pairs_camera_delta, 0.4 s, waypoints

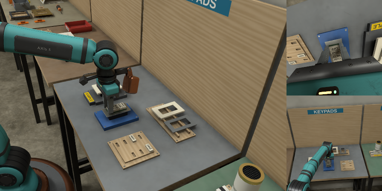R -137 47 1016, -3 83 55, -48 -50 72, 33. Camera 670, 4 -83 -55

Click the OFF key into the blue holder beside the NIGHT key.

rotation rx=+0.1 ry=-0.2 rz=+0.3 grip=+12
